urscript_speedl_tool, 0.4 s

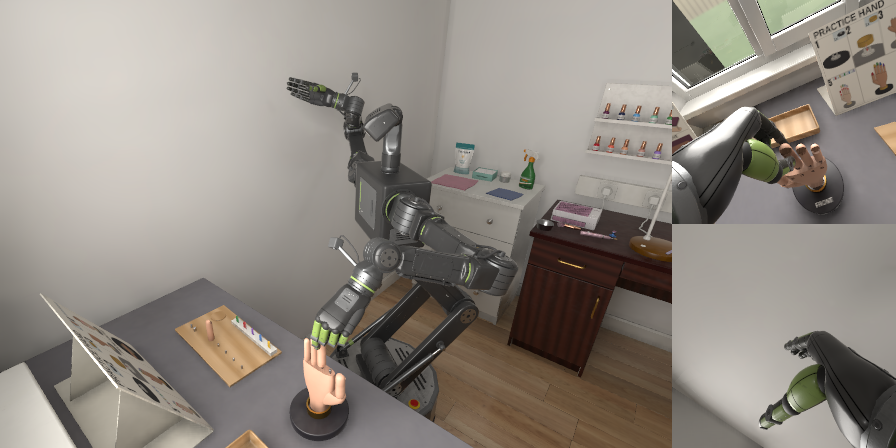R -131 116 1458, -74 -27 -61, -60 -13 79, 96, tips 15 -12 123, 21 106 124, 4 106 125, -13 107 122, -28 104 102. L -24 558 622, -26 96 9, 57 8 82, 5, tips 15 -33 124, 15 -61 124, 7 -45 63, -10 -43 56, -22 -42 51. Base. Camera 789, 0 42 91, 100 -1 0

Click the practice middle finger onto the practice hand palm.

speedl(in_tool([0.000, 0.001, -0.001, 0.00, 0.00, 0.00]), a=5) # right
rq_move(0) # right
set_thumb([0.000, 0.000, 0.000]) # right
set_index([0.000, 0.000, 0.000]) # right
set_middle([0.000, 0.000, 0.000]) # right
set_ring([0.000, 0.000, 0.000]) # right
set_little([0.000, 0.000, 0.000]) # right
speedl(in_tool([-0.008, 0.004, -0.002, 0.00, 0.00, 0.00]), a=5) # left
rq_move(255) # left
set_thumb([0.000, 0.000, 0.000]) # left
set_index([0.000, 0.000, 0.000]) # left
set_middle([0.000, 0.000, 0.000]) # left
set_ring([0.000, 0.000, 0.000]) # left
set_little([0.000, 0.000, 0.000]) # left
set_base([0.000, 0.000, 0.000])
